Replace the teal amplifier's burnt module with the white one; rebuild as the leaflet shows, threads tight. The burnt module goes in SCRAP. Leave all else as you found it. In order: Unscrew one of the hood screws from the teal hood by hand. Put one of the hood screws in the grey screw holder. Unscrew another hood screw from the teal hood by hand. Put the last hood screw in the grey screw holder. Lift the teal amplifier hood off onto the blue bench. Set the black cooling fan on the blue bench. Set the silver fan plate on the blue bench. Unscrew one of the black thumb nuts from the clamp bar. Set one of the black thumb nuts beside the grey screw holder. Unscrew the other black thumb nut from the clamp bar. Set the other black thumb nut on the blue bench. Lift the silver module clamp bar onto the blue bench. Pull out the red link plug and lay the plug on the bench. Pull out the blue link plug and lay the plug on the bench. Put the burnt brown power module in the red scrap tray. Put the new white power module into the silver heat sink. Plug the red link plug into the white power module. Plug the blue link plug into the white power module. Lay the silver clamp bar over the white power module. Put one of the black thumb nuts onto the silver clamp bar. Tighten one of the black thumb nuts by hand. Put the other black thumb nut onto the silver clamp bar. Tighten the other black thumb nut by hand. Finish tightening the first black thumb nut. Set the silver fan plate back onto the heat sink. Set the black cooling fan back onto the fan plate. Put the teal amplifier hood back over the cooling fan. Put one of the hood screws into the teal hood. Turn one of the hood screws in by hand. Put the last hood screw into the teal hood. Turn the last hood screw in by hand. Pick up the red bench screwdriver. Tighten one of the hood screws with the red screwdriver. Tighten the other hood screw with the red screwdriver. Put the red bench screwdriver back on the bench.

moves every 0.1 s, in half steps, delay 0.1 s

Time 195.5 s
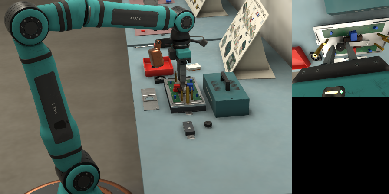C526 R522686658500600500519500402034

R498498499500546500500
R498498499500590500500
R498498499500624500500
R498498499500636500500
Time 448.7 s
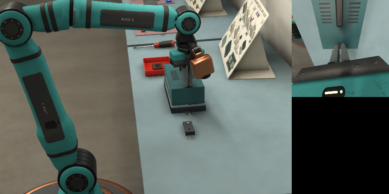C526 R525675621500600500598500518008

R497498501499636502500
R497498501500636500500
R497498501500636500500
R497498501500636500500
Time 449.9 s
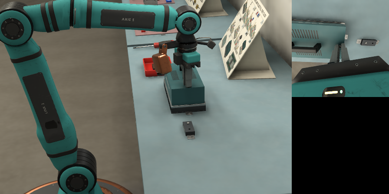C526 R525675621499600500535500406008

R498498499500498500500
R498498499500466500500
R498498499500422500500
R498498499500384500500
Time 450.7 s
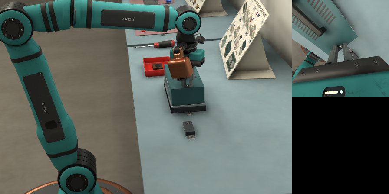C526 R525675621499600500594501467018

R498498499501362498500
R497498501501362498500
R497498501501362498500
R498498499501364498500
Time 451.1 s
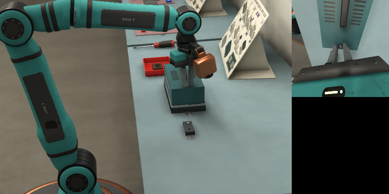C526 R525675621499600500588501547018

R498498499500364500500
R498498499502364501500
R498498499502362501500
R498498499502362501500
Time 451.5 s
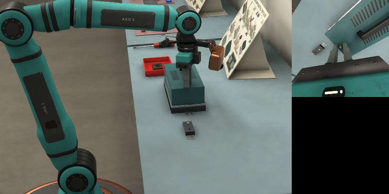C526 R525675621499600500526501597018

R498498499501362498500
R498498499501362498500
R498498499502362501500
R498498499502362501500
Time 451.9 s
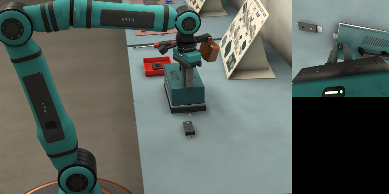C526 R525675621500600500446500584018

R498498499502364501500
R498498499502364501500
R498498499500364500500
R498498499500362500500
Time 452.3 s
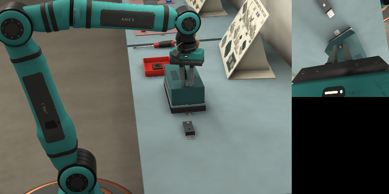C526 R525675621500600500402500518018

R498498499500362500500
R498498499500362500500
R500498500500362500500
R500498500500362500500
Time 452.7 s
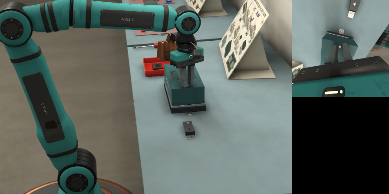C526 R525675621500600500420500440018

R497498501499364502500
R497498501499396502500
R497498501499440502500
R498498499
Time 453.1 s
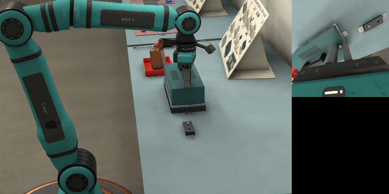C526 R525675621500600500481500402018

hold
hold
R498498499500502500482
hold
hold
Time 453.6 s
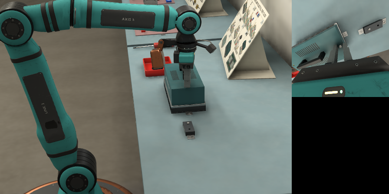C526 R525675621499600500486500401011

hold
R498498499501512498500
R498498499501554498500
R498498499500598500500
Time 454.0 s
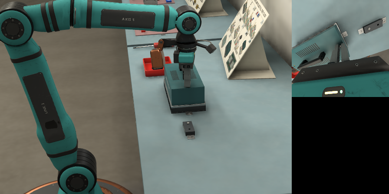C526 R525675621499600500482500402007

R498498499500628500500
R498498499500636500500
R498498499498638499500
R498498499500638500500
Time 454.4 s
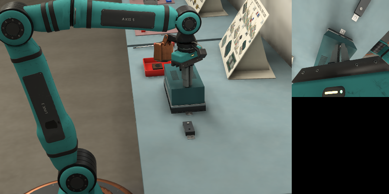C526 R525675621499600500421499439007

R498498499500638500500
R498498499501636498500
R496498498498636499500
R496498498498636499500
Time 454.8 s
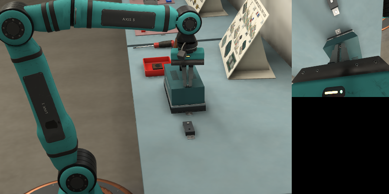C526 R525675621499600500401499517007

R496498498498638499500
R496498498498638499500
R496498498498638499500
R496498498498638499500
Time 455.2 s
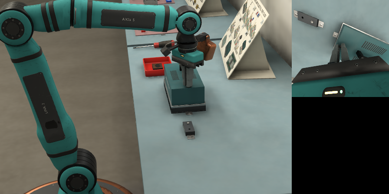C526 R525675621500600500445500584007

R496498500498638499500
R496498500498638499500
R496498500500636500500
R496498500500636500500
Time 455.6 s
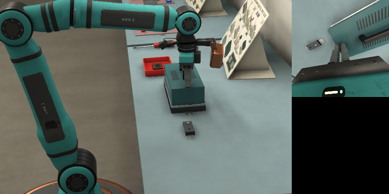C526 R525675621500600500525500597007

R496498500499638502500
R496498500499638502500
R496498500499638502500
R496498500499638502500
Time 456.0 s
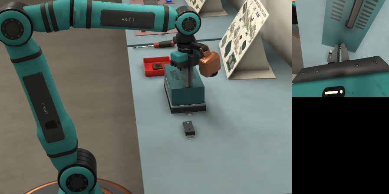C526 R525675621500600500588500548007

R497498501499638502500
R497498501500638500500
R497498501500636500500
R497498501500636500500
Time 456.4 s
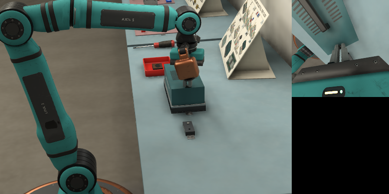C526 R525675621500600500595500467007

R497498501500636500500
R497498501500624500500
R497498501500584500500
hold
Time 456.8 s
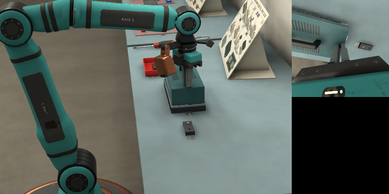C526 R525675621500600499544499410007

hold
hold
R497498501502500501510
hold
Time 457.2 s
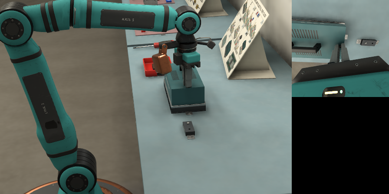C526 R525675621500600499535500406007

hold
hold
R498498499500498500500
R498498499500468500500
R498498499500422500500
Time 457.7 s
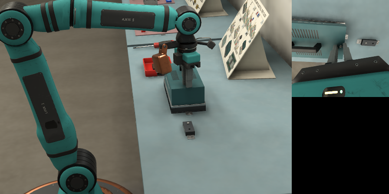C526 R525675621499600500536500407017

R498498499500384500500
R498498499500366500500
R498498499501362498500
R498498499501362498500
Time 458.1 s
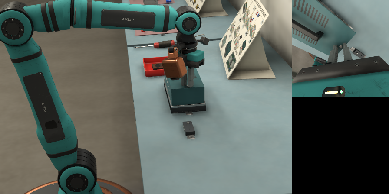C526 R525675621499600500585501448017

R498498499500362500500
R498498499500362500500
R498498499500362500500
R497498501502362501500
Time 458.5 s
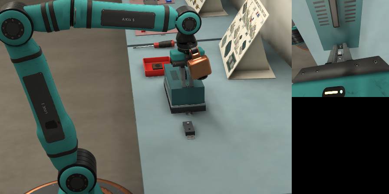C526 R525676621499600500596501528017

R497498501502364501500
R498498499502364501500
R498498499501364498500
R498498499501362498500
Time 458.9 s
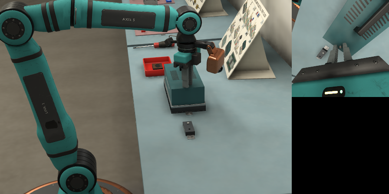C526 R525676621499600500545501589017

R498498499503362499500
R498498499502362501500
R498498499502362501500
R498498499500362500500
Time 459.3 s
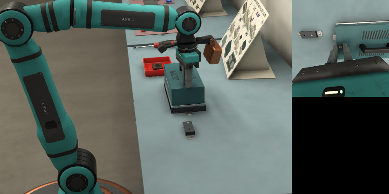C526 R525676621499600500465500594017

R498498499500362500500
R498498499502364501500
R498498499502364501500
R498498499502364501500
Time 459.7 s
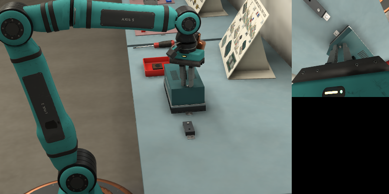C526 R525675621500600500407500538017

R498498499500362500500
R498498499500362500500
R500498500500362500500
R500498500502362501500
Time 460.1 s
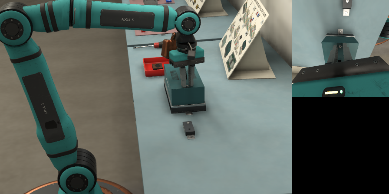C526 R525675621500600500410500457017

R498498499501362503500
R498498499499364502500
R498498499500396500500
R497498501500440500500
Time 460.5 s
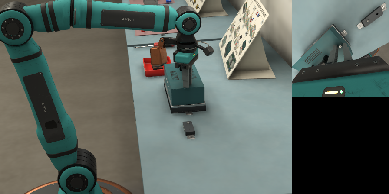C526 R525675621499600500470500405017

hold
hold
hold
R498498499500502500483
hold
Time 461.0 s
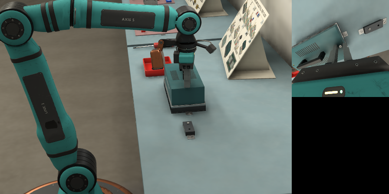C526 R525675621499600500486500401017

hold
hold
R498498499500512500500
R498498499500554500500
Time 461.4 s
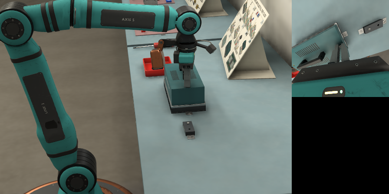C526 R525675621499600500485500401007

R498498499498598499500
R498498499498628499500
R498498499498636499500
R498498499501636498500
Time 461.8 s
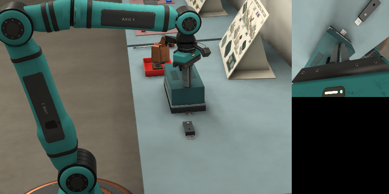C526 R525675621499600500435499424007

R498498499501638498500
R498498499501638498500
R498498499500638500500
R496498498498638499500
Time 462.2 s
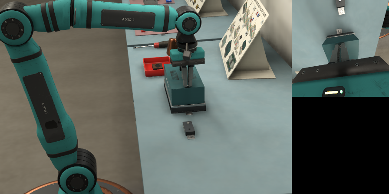C526 R525676621500600500400500496007

R496498498498638499500
R496498498498638499500
R496498498500636500500
R496498498500636500500
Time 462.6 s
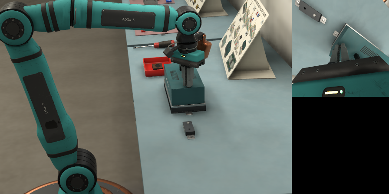C526 R525676621500600500430500571007

R496498498500636500500
R496498500498638499500
R496498500497638501500
R496498500497638501500
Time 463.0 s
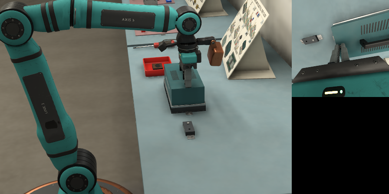C526 R525676621500600500504500600007

R496498500499638502500
R496498500500638500500
R496498500500638500500
R495498502500638500500
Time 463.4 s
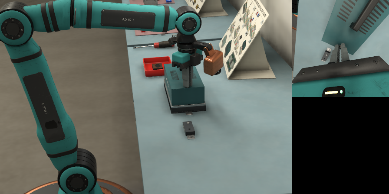C526 R525676621500600500576500565007

R495498502500636500500
R497498503499636502500
R497498503499636502500
R497498503501638503500
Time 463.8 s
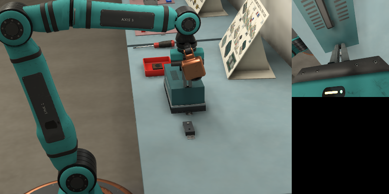C526 R525676621500600500599500488007

R497498503500638500500
R497498501500638500500
R497498501500624500500
R497498501502582501500
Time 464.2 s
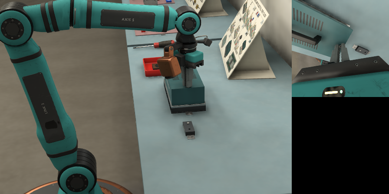C526 R525676621500600499559500419007

R499498502503540499500
hold
hold
R499498502500498500500
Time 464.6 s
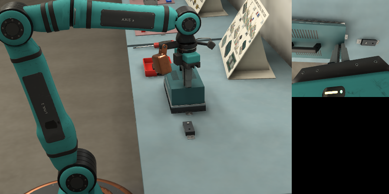C526 R525676621500600500535500406007

hold
hold
R498498499500500500500
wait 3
R498498499501500498510
hold
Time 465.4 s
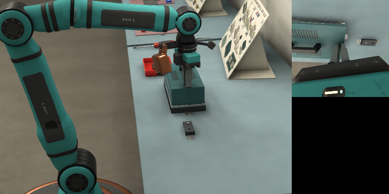C526 R525676621499600500535500406007

hold
R497498501500500500500
hold
hold
